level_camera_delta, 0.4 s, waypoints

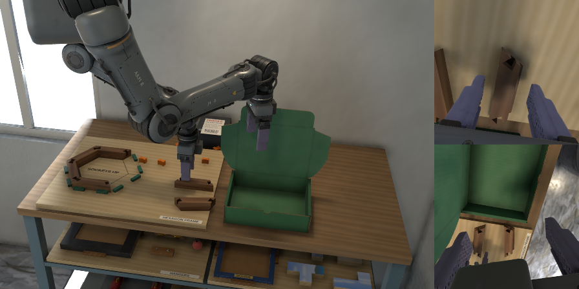R 138 736 1235, 0 100 0, 21 0 -98, 94. L -66 927 1327, 0 100 0, 15 0 99, 54. Base. Camera 1007, 2 53 85, 100 -3 0

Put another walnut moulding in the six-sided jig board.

R500500500 L523531496500501500500
